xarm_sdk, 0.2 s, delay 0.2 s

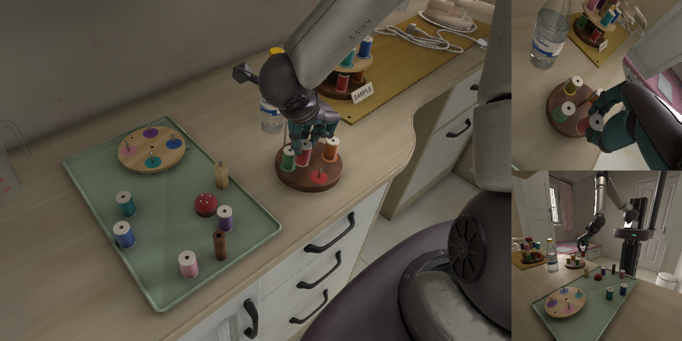R 447 -167 124, 0 0 -100, 26 -97 0, 19, tips 15 29 124, 24 61 125, 6 65 125, -10 43 56, -22 42 51. Base. Camera 80 247 613, 54 -43 -72, -61 -79 2
arm.set_servo_cartesian([447.3, -167.4, 123.8, -179.9, 0.0, 15.1])
arm.set_gripper_position(170)
arm.move_thumb(15.1, 29.1, 123.9)
arm.move_index(24.3, 61.4, 125.3)
arm.move_middle(6.2, 65.0, 124.9)
arm.move_ring(-9.9, 43.1, 55.8)
arm.move_little(-21.9, 42.0, 50.8)
base.move(0.0, 0.0, 0.0)

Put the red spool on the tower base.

arm.set_servo_cartesian([424.5, -209.4, 103.7, -180.0, 0.1, 15.1])
arm.set_gripper_position(39)
arm.move_thumb(16.3, 44.7, 118.8)
arm.move_index(22.7, 53.1, 122.6)
arm.move_middle(5.9, 57.2, 121.9)
arm.move_ring(-10.2, 42.5, 56.1)
arm.move_little(-21.4, 41.6, 51.1)
base.move(-0.2, 0.0, 0.0)
